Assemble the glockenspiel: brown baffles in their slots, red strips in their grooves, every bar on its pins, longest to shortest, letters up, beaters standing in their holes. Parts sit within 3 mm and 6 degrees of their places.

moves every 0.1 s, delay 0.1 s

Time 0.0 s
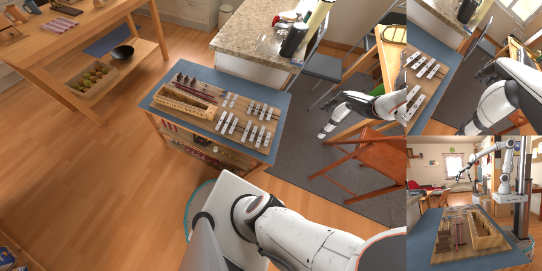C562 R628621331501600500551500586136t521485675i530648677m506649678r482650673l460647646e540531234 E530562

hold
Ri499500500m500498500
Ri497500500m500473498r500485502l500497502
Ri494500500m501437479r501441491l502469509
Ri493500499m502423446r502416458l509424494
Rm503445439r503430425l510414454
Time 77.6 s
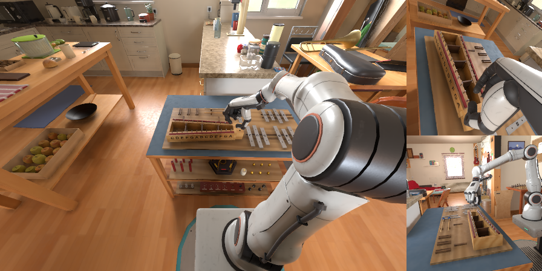C548 R545620382493599491425501566011t524543655i525589657m509562606r486557593l470555585e545527275 E500548

R537503502498481500500
R536506502498482500500
R536511502498482500500
R536518502498481500500
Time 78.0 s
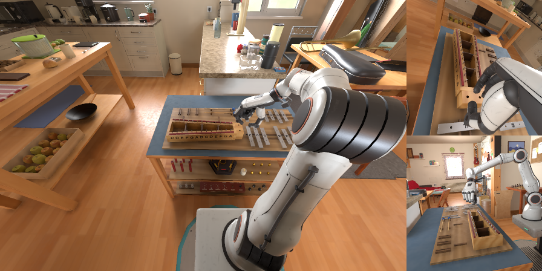C548 R561622383495599488409500542011t524543655i525589657m509562606r486557593l470555585e554532289 E500548

R536526502498481500500
R534532502498482500500
R531534501498484500500
R523527500498488499500
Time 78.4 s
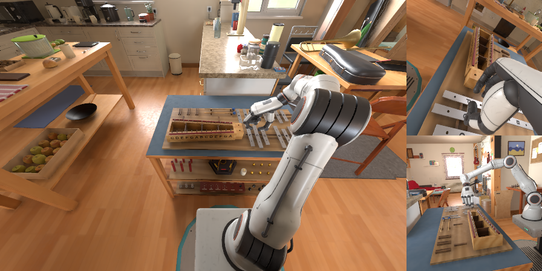C548 R576633385496599487401498516011t524543655i525589657m509562606r486557593l470555585e564541304 E500548

R515518500498492498500
R506508500499496498500
hold
R500499499
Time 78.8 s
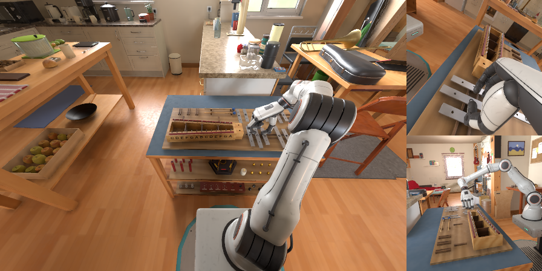C548 R582640385498599485400499506011t524543655i525589657m509562606r486557593l470555585e569547311 E500548

hold
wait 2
R499499499
R498499499
hold
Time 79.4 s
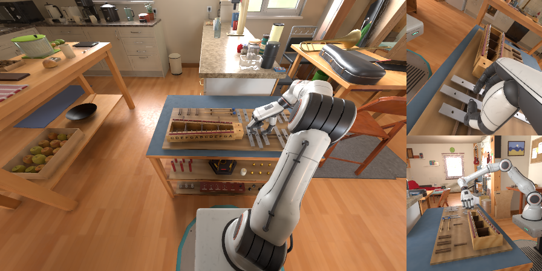C548 R582640385499599484400500506011t524543655i525589657m509562606r486557593l470555585e568547311 E500548

hold
R500499499
R500500498
R501503498
R501504498
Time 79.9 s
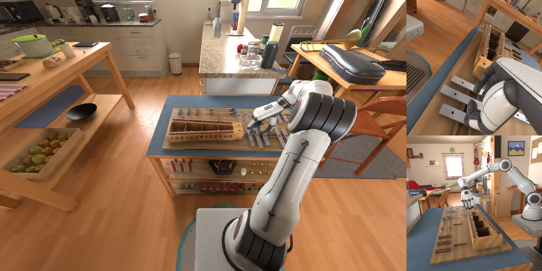C548 R582640384499599485400500506011t524543655i525589657m509562606r486557593l470555585e568547311 E500548

R500505499
R500505499
R500505499
R500504499
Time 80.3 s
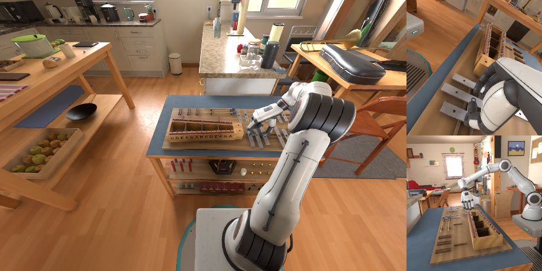C548 R582643384499599484400500506011t524543655i525589657m509562606r486557593l470555585e569548312 E500548

R499504499
R499503499
R500501499
hold
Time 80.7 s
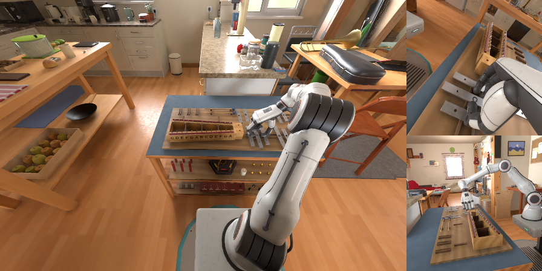C548 R582644384499599484400500506011t524544655i525589657m509562606r486557593l470555585e569548312 E500548

Ri500500499
hold
hold
R499499499
hold
hold
Rt500505500i500495500
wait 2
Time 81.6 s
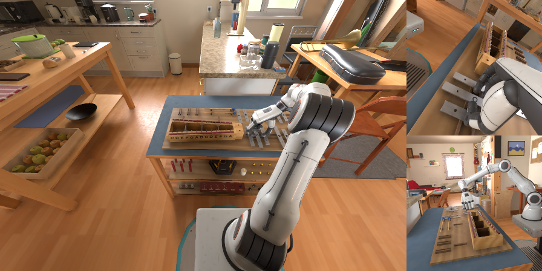C548 R582645384499599484400500506009t524544655i525589656m509562606r486557593l470555585e569548312 E500548

Rt500503500i501495500
Rt500499499i500499499
Rt501503497i501495497m500500497r500500498l500500498
Rt501508495i501492495m500499495r500500496l501500496
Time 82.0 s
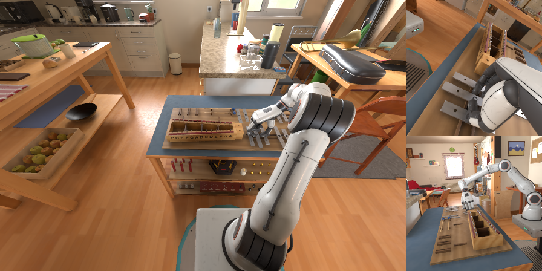C548 R582644384499599485400500506005t524547655i525585657m509562606r486557593l470555585e569548312 E500548

Rt502510496i502490496r500500496
Rt501511496m500500495r500500496l501501496
Ri502489496m500500495r500500496l501501496
R500497499t501512495i502489495r500500496
